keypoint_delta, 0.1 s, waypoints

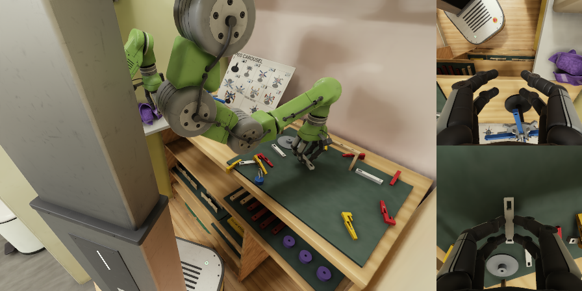R 322 504 607, 0 100 -1, -98 0 -22, 8, tips 18 -12 145, 18 13 145, -18 13 145, -18 -12 145. L -243 402 807, 9 99 7, -62 -1 79, 38, tips 18 27 147, 18 -27 147, -18 -27 147, -18 27 147. Base. Camera 558, 0 60 80, 100 0 0

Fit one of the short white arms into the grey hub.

R468484558493500496509500509t500524487i500466480m500467481r500533480 L499500500500500500500500500t500500500i500500500m500500500r500500500 B500500500
